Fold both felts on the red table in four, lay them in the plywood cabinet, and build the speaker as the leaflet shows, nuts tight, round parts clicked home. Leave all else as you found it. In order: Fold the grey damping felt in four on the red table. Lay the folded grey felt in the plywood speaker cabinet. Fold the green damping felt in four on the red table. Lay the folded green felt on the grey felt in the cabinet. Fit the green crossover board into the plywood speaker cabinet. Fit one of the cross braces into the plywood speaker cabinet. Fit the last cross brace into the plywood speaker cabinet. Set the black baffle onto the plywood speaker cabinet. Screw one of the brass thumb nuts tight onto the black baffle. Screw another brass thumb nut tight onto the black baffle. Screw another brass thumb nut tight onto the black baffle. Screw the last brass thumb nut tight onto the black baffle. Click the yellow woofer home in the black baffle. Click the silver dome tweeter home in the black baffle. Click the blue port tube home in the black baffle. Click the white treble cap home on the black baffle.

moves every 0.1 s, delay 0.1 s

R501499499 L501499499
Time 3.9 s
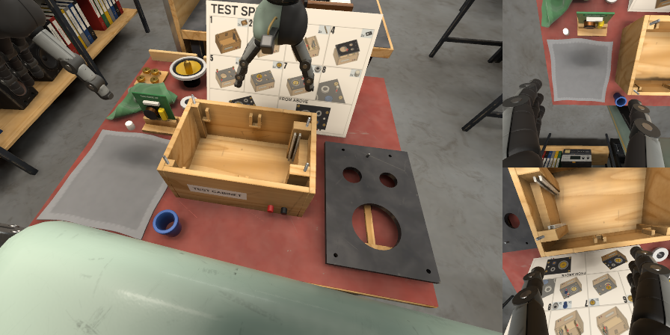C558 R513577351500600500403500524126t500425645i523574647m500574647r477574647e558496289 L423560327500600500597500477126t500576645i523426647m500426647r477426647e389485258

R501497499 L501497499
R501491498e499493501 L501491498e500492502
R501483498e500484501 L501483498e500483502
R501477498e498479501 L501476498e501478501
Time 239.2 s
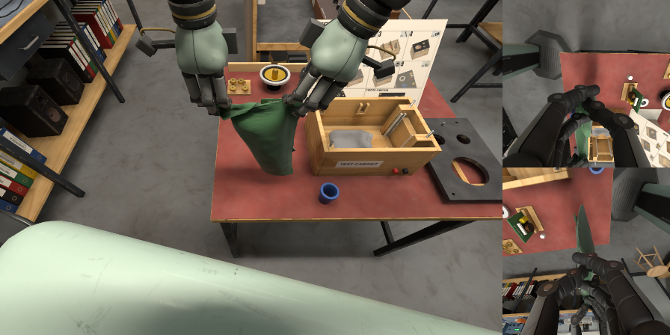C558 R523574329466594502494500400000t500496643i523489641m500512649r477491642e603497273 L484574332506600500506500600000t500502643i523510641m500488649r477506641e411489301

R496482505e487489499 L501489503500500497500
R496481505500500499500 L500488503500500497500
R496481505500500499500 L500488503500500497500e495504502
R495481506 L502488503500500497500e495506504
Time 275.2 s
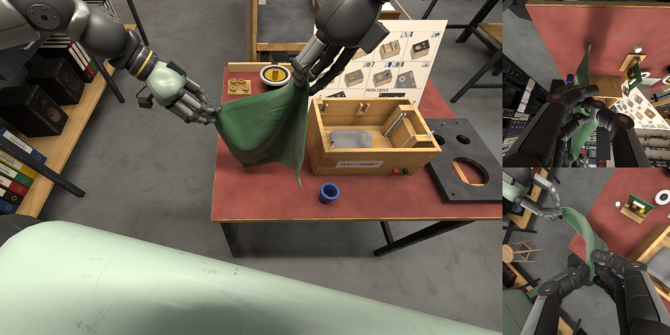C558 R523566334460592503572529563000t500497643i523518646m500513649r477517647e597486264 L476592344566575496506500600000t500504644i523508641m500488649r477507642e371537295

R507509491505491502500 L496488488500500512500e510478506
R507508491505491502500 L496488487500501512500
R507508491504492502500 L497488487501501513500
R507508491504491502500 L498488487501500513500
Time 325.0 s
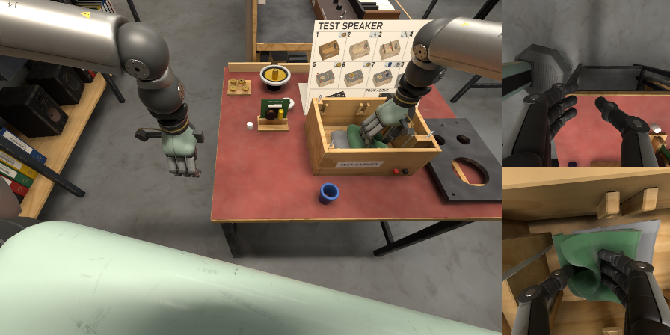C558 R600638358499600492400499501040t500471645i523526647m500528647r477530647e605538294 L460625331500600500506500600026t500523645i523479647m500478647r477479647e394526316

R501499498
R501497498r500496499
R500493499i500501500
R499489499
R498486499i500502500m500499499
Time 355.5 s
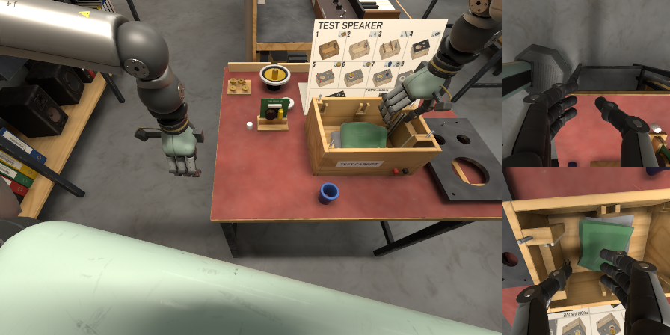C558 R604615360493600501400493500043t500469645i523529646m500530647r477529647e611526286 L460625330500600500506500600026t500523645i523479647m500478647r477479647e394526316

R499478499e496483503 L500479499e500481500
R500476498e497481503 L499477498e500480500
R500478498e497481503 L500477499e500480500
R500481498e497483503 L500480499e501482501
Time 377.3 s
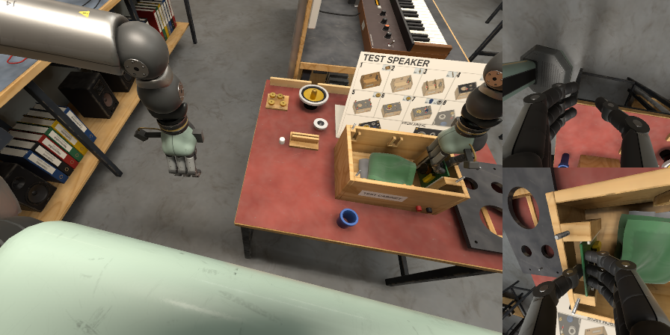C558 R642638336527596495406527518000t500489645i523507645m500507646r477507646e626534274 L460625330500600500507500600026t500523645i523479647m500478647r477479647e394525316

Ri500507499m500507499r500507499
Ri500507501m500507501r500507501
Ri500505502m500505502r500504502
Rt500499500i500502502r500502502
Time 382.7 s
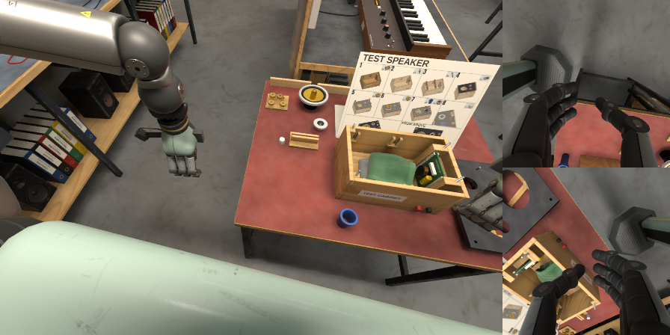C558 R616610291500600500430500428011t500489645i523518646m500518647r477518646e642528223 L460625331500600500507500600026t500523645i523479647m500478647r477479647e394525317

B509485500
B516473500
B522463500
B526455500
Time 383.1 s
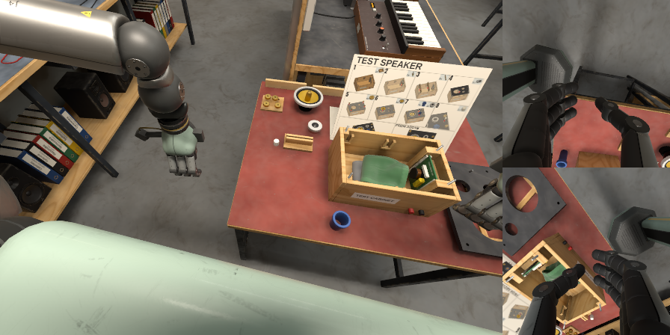C558 R617610291500600500430500428011t500489645i523518646m500518647r477518646e642528224 L461625331500600500506500600026t500523645i523479647m500478647r477479647e394525317

B530449500
B531447500
B531447500
B531448501
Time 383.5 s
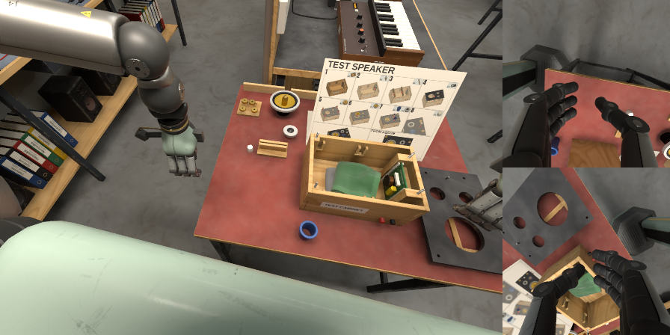C558 R616610291499600500430500428011t500489645i523518646m500518647r477518646e638528223 L460625331499600500507500600026t500523645i523479647m500478647r477479647e391525316

B529452501
B524459500
B519466499
B513477500
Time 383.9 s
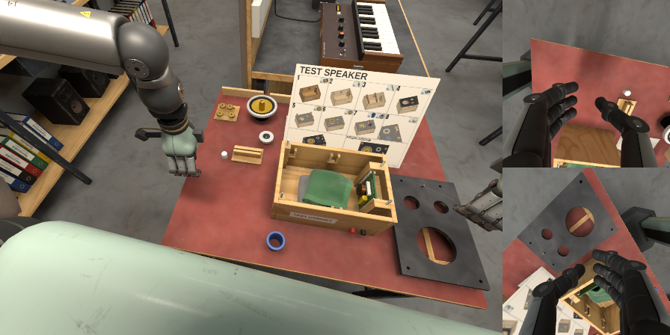C558 R616611291499600500430499428011t500489645i523518646m500518647r477518646e638528222 L459625330499600500506500600026t500523645i523479647m500478647r477479647e391525315

B507488500
B505497499
B511500495
B522501490
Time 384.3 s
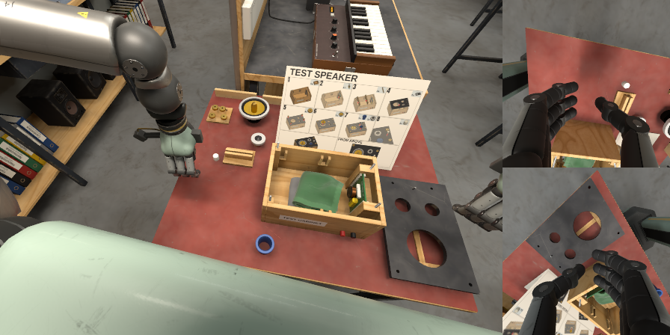C558 R616610291500600500430500428011t500489645i523518646m500518647r477518646e641528224 L459625331500600500506500600027t500523645i523479647m500478647r477479647e393525316

B534500485
B544499481
B549498479
B550498478
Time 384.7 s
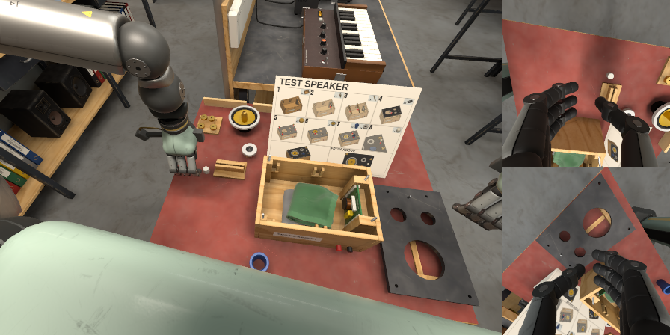C558 R617610291500600500430500428011t500489645i523518646m500518647r477518646e641528223 L460625331500600500506500600026t500523645i523479647m500478647r477479647e393525314

B548499479
B545499480
B538500483
B528500487
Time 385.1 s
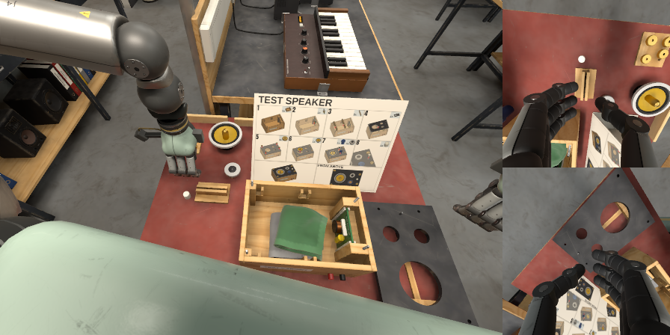C558 R616610290500600500430500428011t500489645i523518646m500518647r477518646e641528222 L460625330500600500507500600026t500523645i523479647m500478647r477479647e393525313

B517500492
hold
hold
hold
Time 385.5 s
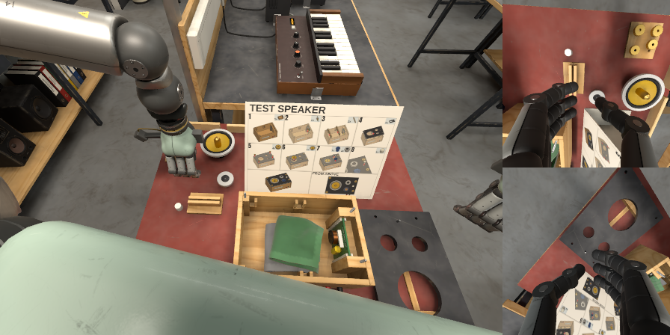C558 R616610290500600500430500428011t500489645i523518646m500518647r477518646e641528222 L460625330499600500506500600026t500523645i523479647m500478647r477479647e394525315

hold
hold
hold
hold
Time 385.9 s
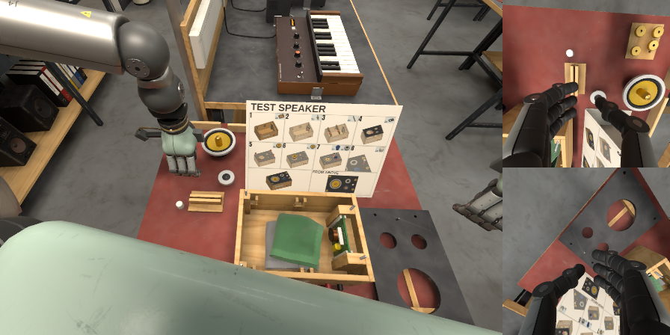C558 R617610291500600500430500428011t500489645i523518646m500518647r477518646e642528224 L460625331500600500506500600026t500523645i523479647m500478647r477479647e394525317

hold
hold
hold
L496500507
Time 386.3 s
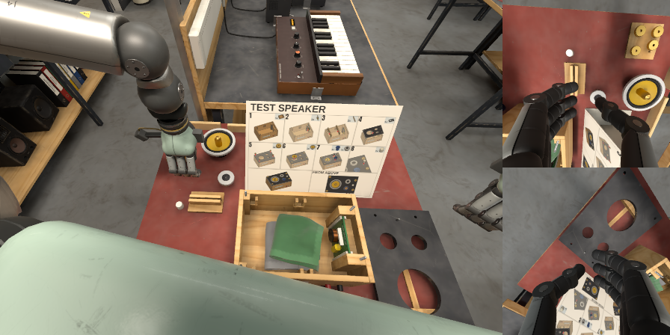C558 R616610291500600500430500428011t500489645i523518646m500518647r477518646e642528224 L460625331500600500507500600026t500523645i523479647m500478647r477479647e394525317

L493501516501500500500
L489502524502500500500
L486503530503500500500
L485504532503500499500
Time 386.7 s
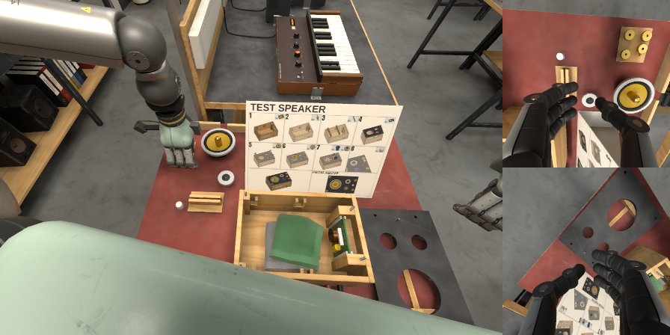C558 R616610291500600500430500428011t500489645i523518646m500518647r477518646e642528223 L457626339500600502506498600026t500523645i523479647m500478647r477479647e393526316

L486504532503500499500
L487505531503500500500e501502502
L488505530503500500500e503501503
L488505530503500500500e503502503
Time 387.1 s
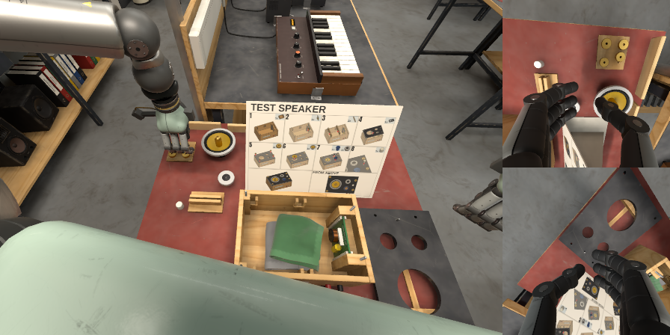C558 R617610291500600500430500428011t500489645i523518646m500518647r477518646e642528223 L451628353501600505506495600026t500523645i523479647m500478647r477479647e392529316

L489506529503500500500e503505504
L490506528503500500500e503512506
L490507528503500500500e502514506
L490508527503500500500e505508506
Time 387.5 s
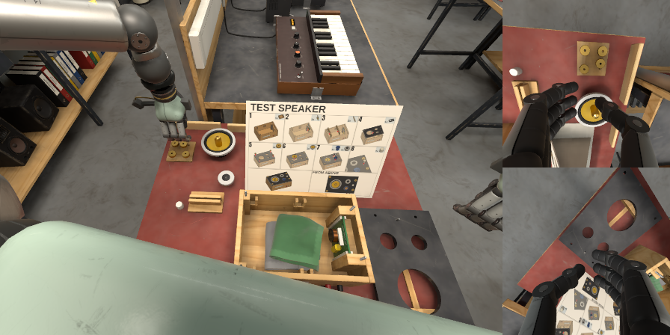C558 R616610291500600500430500428011t500489645i523518646m500518647r477518646e642528223 L446631367501600509506491599026t500523645i523479647m500478647r477479647e393531317

L491509528503500500500
L491509527503500500500
L492510526e506516508
L492511525503499500500
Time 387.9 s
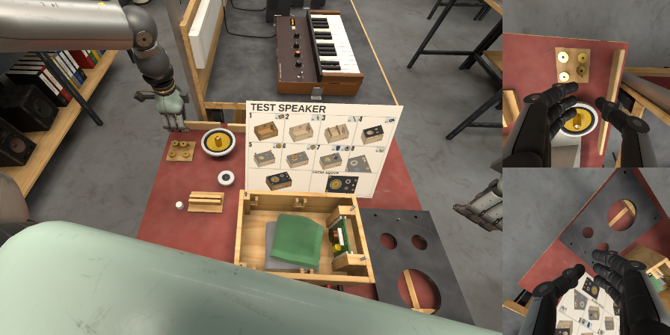C558 R616610291500600500430500428011t500489645i523518646m500518647r477518646e642528223 L442635379501599512506487599026t500523645i523479647m500478647r477479647e395534320

L492512523503499500500
L494511521503500500500
L496512518502500500500
L497511516502500500500
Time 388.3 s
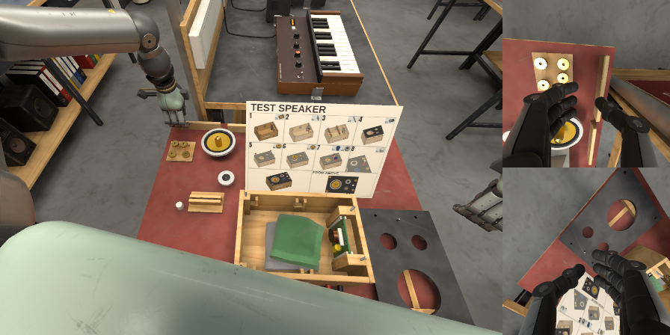C558 R616610291500600500430500428011t500489645i523518646m500518647r477518646e642528223 L440641389501599516506484599026t500523645i523479647m500478647r477479647e398540323

L498511513502500500500
L498512511
L498513510
L499513509
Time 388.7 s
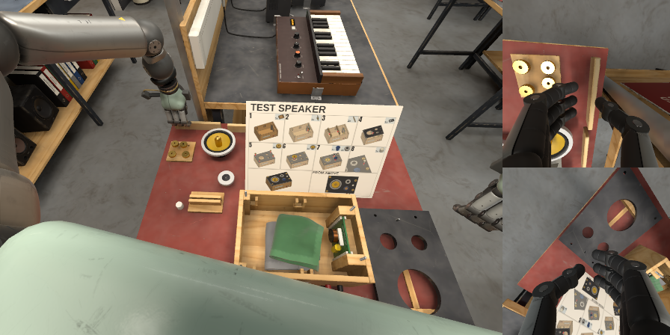C558 R616610291500600500430500428011t500489645i523518646m500518647r477518646e642528223 L439646396501598517506483598026t500523645i523479647m500478647r477479647e402543326

L499512507
L499510504
L499507502
hold
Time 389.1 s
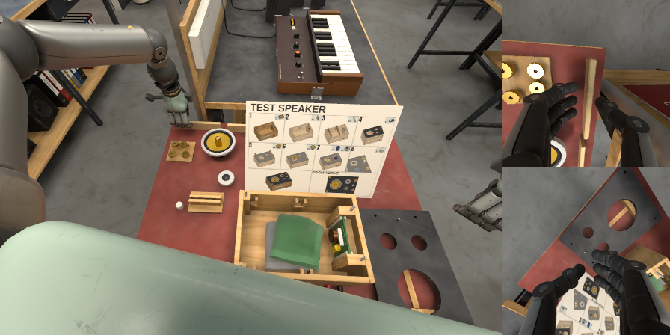C558 R616610291500600500430500428011t500489645i523518646m500518647r477518646e642528223 L439652399501598517506483598026t500523645i523479647m500478647r477479647e405547328

L500500499
hold
hold
L499502501
L498504504
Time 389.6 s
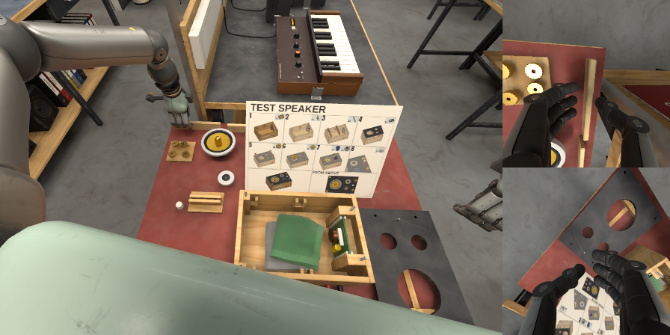C558 R616610291500600500430500428011t500489645i523518646m500518647r477518646e642528223 L439652399501598518506482598026t500523645i523479647m500478647r477479647e406547328

L498507506500499500500
L498508506
L499509503500499500500
L499509501
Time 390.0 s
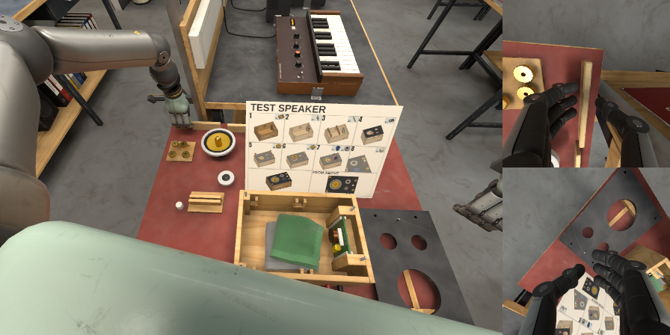C558 R616610291500600500430500428011t500489645i523518646m500518647r477518646e642528223 L438656402501598517504483598026t500523645i523479647m500478647r477479647e408550329

L500509500
L499509499
L500507498
L500505499
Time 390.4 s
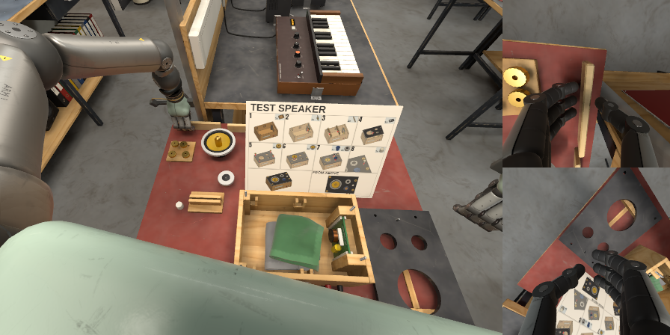C558 R616610291500600500430500428011t500489645i523518646m500518647r477518646e642528223 L438660402500599517504483598026t500523645i523479647m500478647r477479647e410552330

hold
hold
hold
Lt500496500i500504500m500504500r500503500
Lt500495500i500505500m500505500r500505500
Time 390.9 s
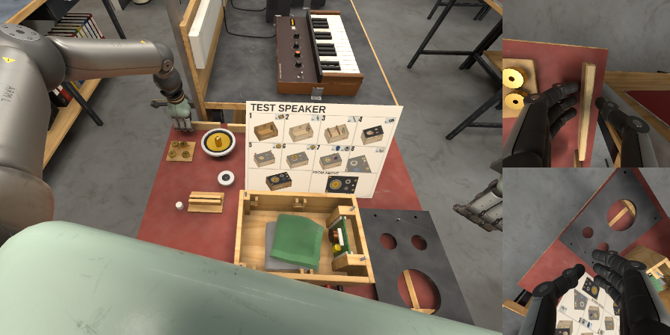C558 R616610291500600500430500428011t500489645i523518646m500518647r477518646e642528223 L438661402500598517504483598026t500523645i523479647m500479647r477479647e410553330

Lt500495500i500505500m500505500
Lt500495500i500505500m500505500r500505500
Lt500495500i500505500m500505500r500505500
Lt500495500i500505500m500506500r500505500
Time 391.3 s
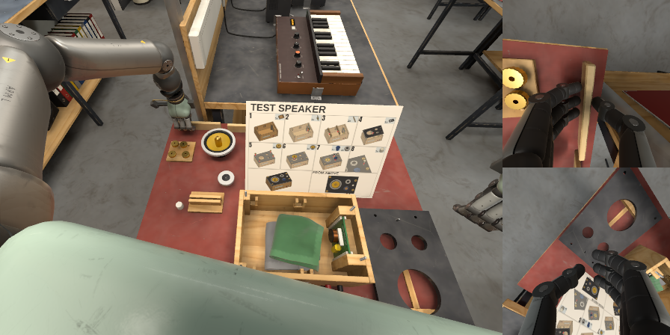C558 R616610291500600500430500428011t500489645i523518646m500518647r477518646e642528223 L438661402500598517504483598015t500517645i523485647m500485647r477484647e410553330

Lt500495500i500505500m500506500r500505500
Lt500500499i500501500m500503500r500505500
Lt500495498i500503499m500503499r500502499
Lt500487494i500506497m500506497r500505497
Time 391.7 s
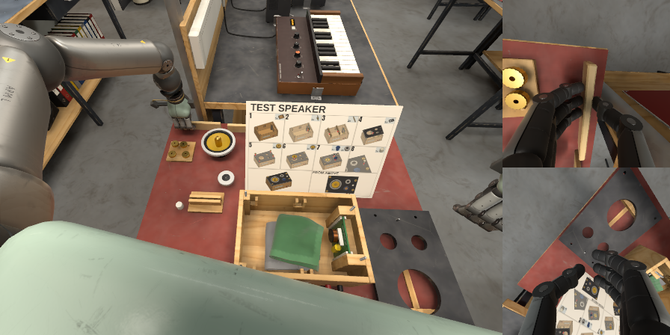C558 R616610291500600500430500428011t500489645i523518646m500518647r477518646e642528223 L438661402500599517504483598010t500516645i523488647m500488648r477488647e410553330

Lt500479490i500510495m500510495r500508496
Lt500479490i500511495m500511495r500510496
hold
Lt500481491
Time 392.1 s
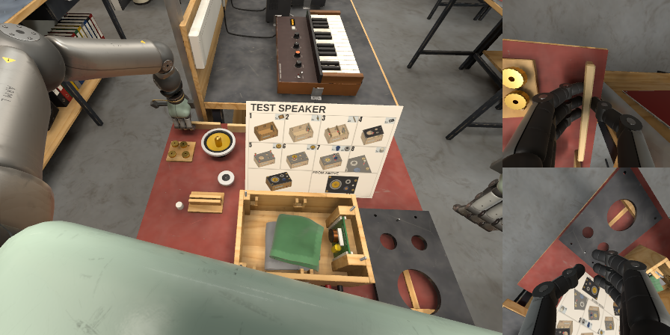C558 R616610291500600500430500428011t500489645i523518646m500518647r477518646e642528223 L438661402500599517504483598006t500513644i523489646m500488647r477488646e410553330

Lm500512495
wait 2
L499496499
L499492499
L499487498
L500483497
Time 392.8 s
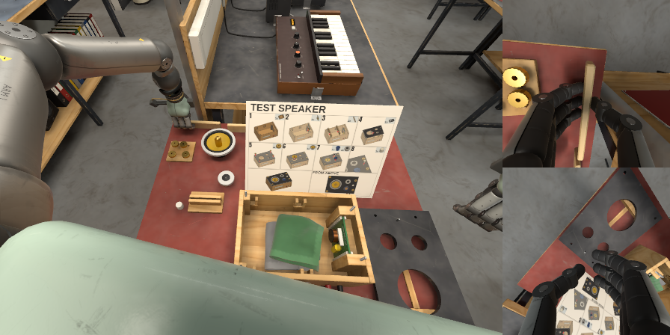C558 R616610291500600500430500428011t500489645i523518646m500518647r477518646e642528223 L438659402500599517504483598006t500513644i523489646m500488647r477488647e410553330

L500480497
L499479496
L500477495e497486498
L500476493499501500500e498484498
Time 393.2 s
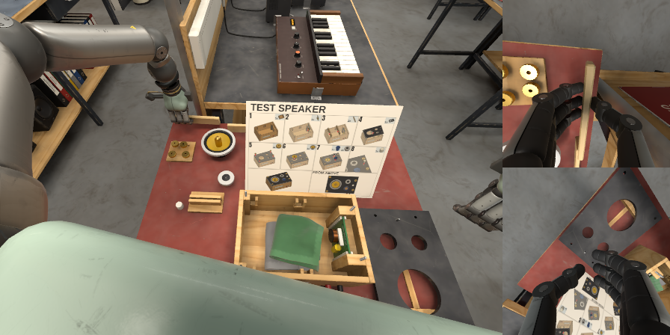C558 R616610291500600500430500428011t500489645i523518646m500518647r477518646e642528223 L438651401500598517504483598006t500513644i523489646m500488647r477488647e407548329

L501474489498501500500
L502473485497501500500
L504472483498501499500t500482491r500511495
L503474480498501499500
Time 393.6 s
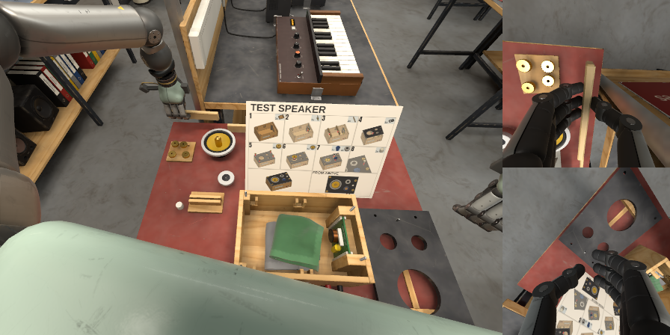C558 R616610291500600500430500428011t500489645i523518646m500518647r477518646e642528223 L439640396501599515506485599006t500513644i523489646m500488647r477488647e404541326

L503477478497503500500
L504482477496507501500
L505485473496510501500
L505486469496513501500
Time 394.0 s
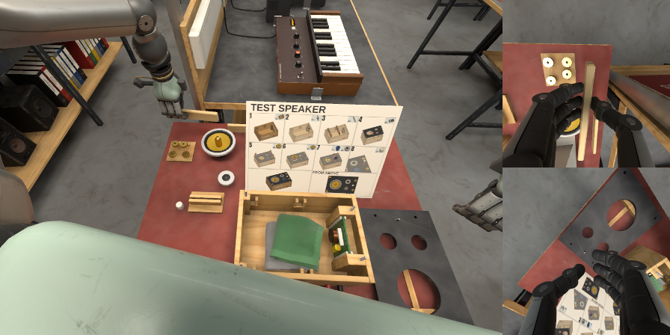C558 R616610291500600500430500428011t500489645i523518646m500518647r477518646e642528223 L441631386501599511513489599006t500513644i523489646m500488647r477488646e399536323

L506487465496514501500
L506488463496513501500
L507489462496513501500e493491492
L508490463496514501500e496491494
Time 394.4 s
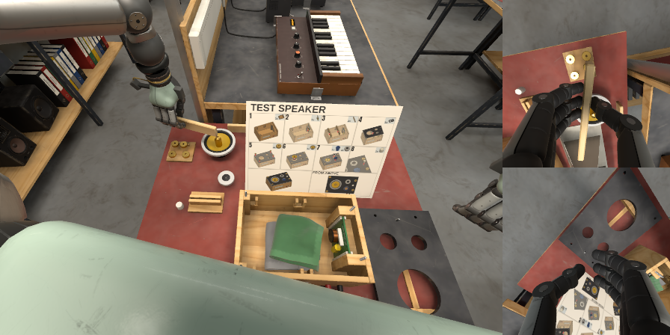C558 R616610291500600500430500428011t500489645i523518646m500518647r477518646e642528223 L444626371501600505533495594006t500513644i523489646m500488647r477488646e394533319

L509491465496514501500e497492495
L510492467497515501500e498496497
L512492467498516500500e498497497
L514492467499516500500e498495497
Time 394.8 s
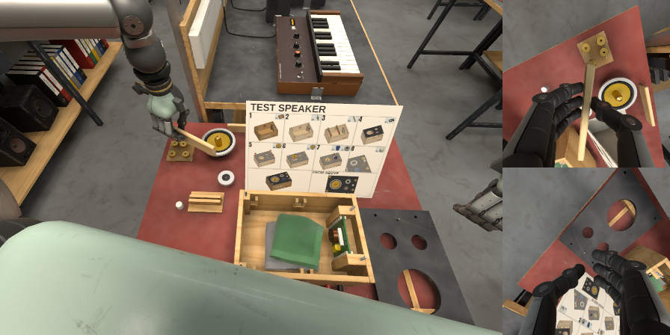C558 R616610291500600500430500428011t500489645i523518646m500518647r477518646e642528223 L448622356500600501553500585006t500513644i523489646m500488647r477488646e391529316

L516492467499516500500e501494499
L518492467499517500500e504494501
L520492468499517500500e506493503
L520493469499517499500e510493504
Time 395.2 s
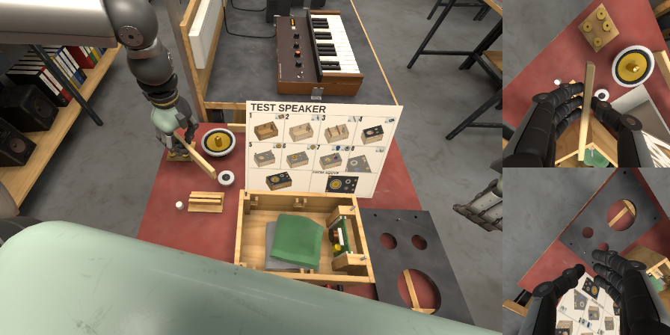C558 R616610291500600500430500428011t500489645i523518646m500518647r477518646e642528223 L456619342500600500573500569006t500513644i523489646m500488647r477488646e391527315

L521495470499517499500e513493506
L522495471500517500500e515492508
L523496472500517500500e518492510
L524497473500516499500e521491510
